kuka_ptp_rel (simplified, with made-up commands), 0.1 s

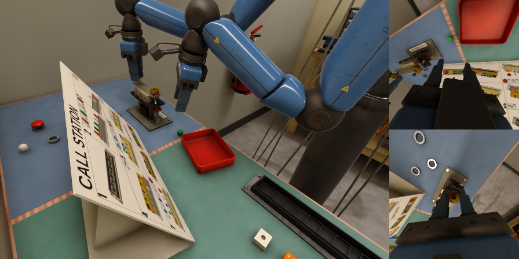R joints -10 34 75 0 -109 -161, 616 -124 147, 0 0 -100, -15 -99 0, 29. L joints -22 3 121 0 -112 -149, 444 70 158, 21 -9 -97, -15 98 -12, 50. Torso joints 800. Base. Camera 404 579 440, -1 -80 -60, -100 -2 5

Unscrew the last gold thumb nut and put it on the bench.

R: PTP_REL {A1 1.16, A2 0.14, A3 0.22, A4 0.01, A5 -0.36, A6 0.84}
R: GRIP(0.0)
L: PTP_REL {A1 -1.23, A2 3.15, A3 -3.89, A4 -0.21, A5 -0.58, A6 -1.58}
